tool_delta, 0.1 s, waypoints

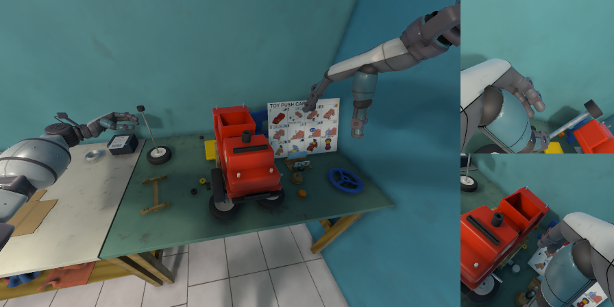R 255 188 353, 0 100 -1, -40 1 92, 119, tips 21 -14 152, 30 130 154, 6 130 155. L -472 381 652, 98 19 7, 7 2 -100, 32, tips 21 -32 153, 34 -84 154, 9 -85 154. Base. Head -9 41. Camera 1412, 0 66 75, 100 0 0

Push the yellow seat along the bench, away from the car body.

R500500500 L500501500500501499506t548472491i503456497m500473505 B500500500 E499500
